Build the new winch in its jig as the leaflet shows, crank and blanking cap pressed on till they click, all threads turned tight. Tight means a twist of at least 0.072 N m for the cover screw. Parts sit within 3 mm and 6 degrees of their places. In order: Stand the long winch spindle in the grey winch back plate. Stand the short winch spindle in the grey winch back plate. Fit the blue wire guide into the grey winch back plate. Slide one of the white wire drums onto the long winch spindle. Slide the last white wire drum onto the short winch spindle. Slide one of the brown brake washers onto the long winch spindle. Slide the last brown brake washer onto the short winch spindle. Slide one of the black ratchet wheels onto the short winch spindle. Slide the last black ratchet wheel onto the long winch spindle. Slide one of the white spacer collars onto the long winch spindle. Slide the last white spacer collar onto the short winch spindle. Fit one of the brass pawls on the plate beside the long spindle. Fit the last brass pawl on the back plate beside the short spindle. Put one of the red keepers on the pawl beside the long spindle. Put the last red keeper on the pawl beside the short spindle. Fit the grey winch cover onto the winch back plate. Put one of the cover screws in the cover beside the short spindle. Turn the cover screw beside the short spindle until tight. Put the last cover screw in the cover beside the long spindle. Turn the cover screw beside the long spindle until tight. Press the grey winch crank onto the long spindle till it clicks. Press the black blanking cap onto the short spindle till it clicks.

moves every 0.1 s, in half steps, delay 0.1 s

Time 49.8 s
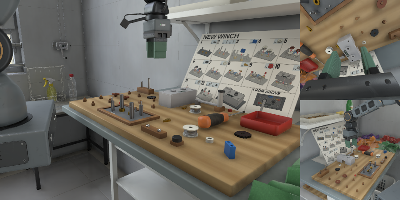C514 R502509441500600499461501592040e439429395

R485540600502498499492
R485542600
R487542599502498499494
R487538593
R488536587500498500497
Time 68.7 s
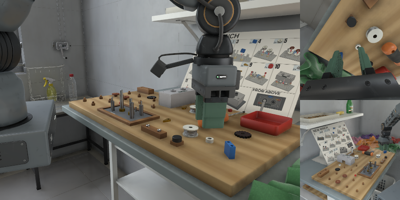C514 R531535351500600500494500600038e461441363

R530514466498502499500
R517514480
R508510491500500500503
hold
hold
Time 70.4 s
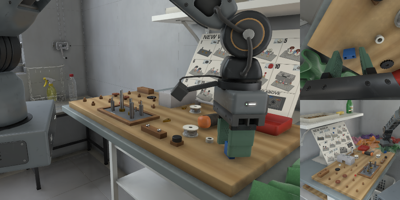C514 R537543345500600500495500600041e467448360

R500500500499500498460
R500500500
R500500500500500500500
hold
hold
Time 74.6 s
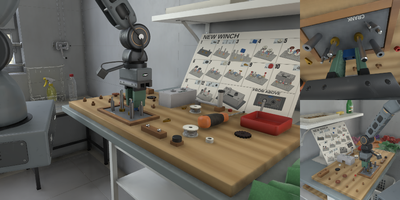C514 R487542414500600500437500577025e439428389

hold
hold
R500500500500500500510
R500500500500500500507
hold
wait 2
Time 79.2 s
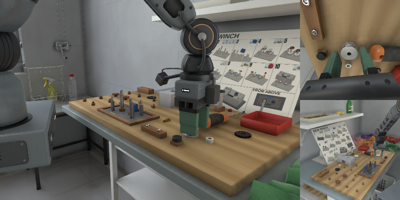C514 R524543369500600500557500582035e459439371

hold
hold
R498490501
R493480506
R479472521
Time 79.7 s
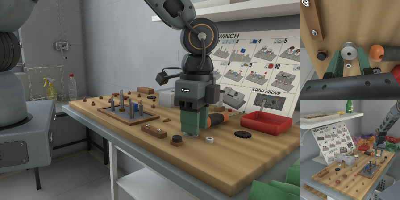C514 R523542369500600500558500582034e458437371

R461468538
R445468555
R437470564
R434470567
R431470566
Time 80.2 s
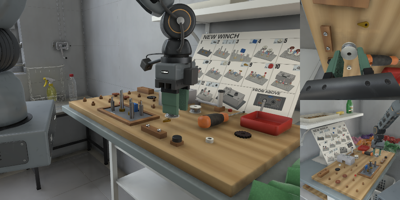C514 R510533382501600500558500582034e444428377

R432472567
R432472567
R432472567
R433472565
R440476559
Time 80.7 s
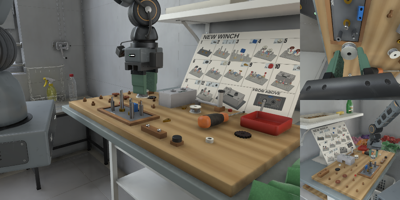C514 R491526400501600500558500582034e427423380

R447482553
R458490541
R470498532
R481506520
R491510511
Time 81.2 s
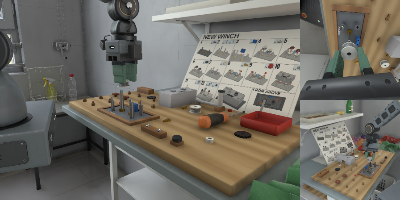C514 R480523412500600500558500582034e421421380

hold
hold
R500500500
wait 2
R500502500
R500504500
R500508500
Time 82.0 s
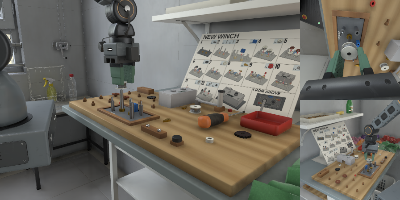C514 R479524412500600500558500582034e422421380

R500510500
R500510500
R500508500
R500506500
hold
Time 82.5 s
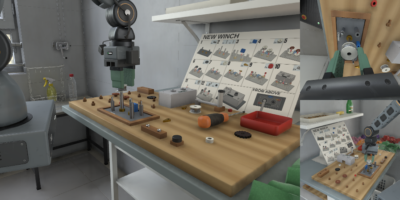C514 R479527412500600500558500582034e423422381

hold
hold
R500508500
R500518500
R500530500
R500536500
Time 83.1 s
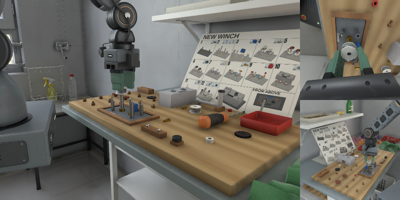C514 R479530412500600500558500582034e426422383

R502536499
R500534500
R500526500
R500516500500500500510
R499508498500500500507
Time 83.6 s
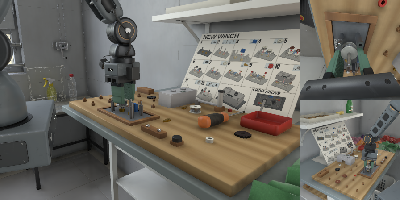C514 R479538413500600500558500582034e431424386

hold
hold
hold
hold
R500496500
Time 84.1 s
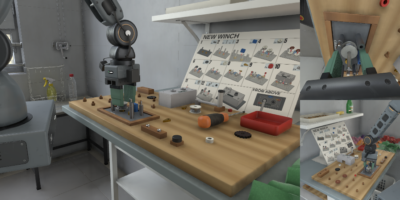C514 R479539412500600500558500582041e432424386

R500486500
R501472502
R501454502
R502444499
R515452500
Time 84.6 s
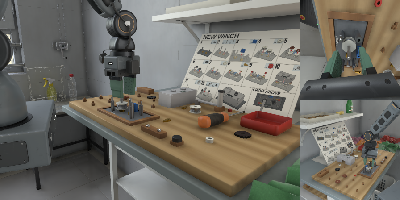C514 R479530412500600500558500582041e425422382

R530470502500500500503
R557492504
R580510504500500500506
R600522507
R606524507
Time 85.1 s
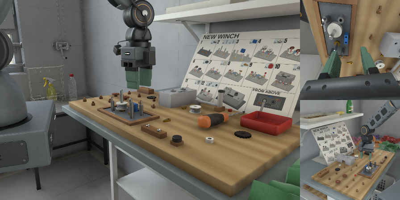C514 R496528414500600500558500582047e436426386

R606522507
R606524507
R599526505
R587528504
R570526505
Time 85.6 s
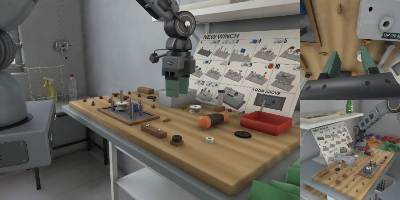C514 R523535415500600500558500582047e457439391

R551524504
R532520501
R517516501
hold
R500502500
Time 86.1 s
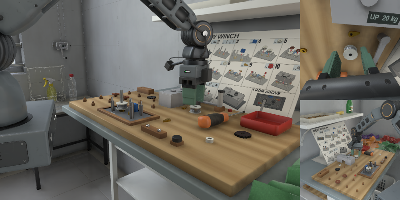C514 R531539416500600500558500582047e463446392

hold
R500500500
R500502500
R502508499
R501516498
R501516498
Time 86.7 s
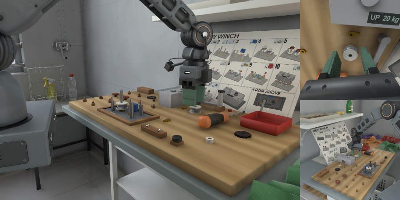C514 R532541416500600500558500582047e464446392

R500514500500498500500
hold
hold
R500500500500500500460
R500500500500500500460
R500500500500500500460
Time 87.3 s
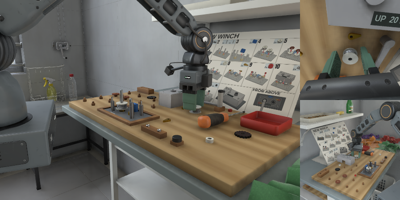C514 R532543416500600500557500582047e465447392

hold
R500500500500500500460
R500500500500500500465
R499498498
R496488499
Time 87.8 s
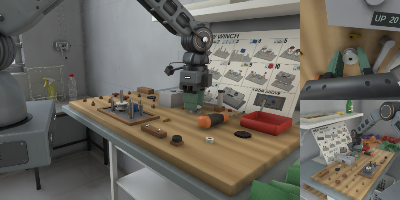C514 R532543416500600500557500582033e465447392

R487478498
R462470492
R435464485
R412464482
R403468480
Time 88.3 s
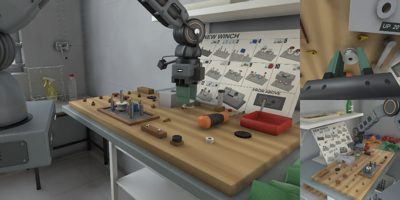C514 R521536413501600500557499582033e454436389

R398470479
R396470478
R403472480
R414478483
R431488484
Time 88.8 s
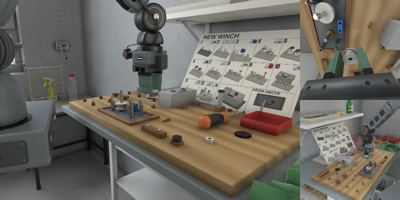C514 R494528408501600500557499582033e432424383

R447496488
R465504493
R482510497
R493508498
hold
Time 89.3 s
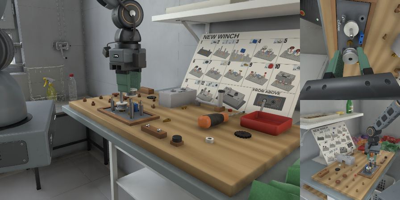C514 R484529405500600500557500582033e426422381

hold
hold
hold
R500504500
R500506500
R500508500
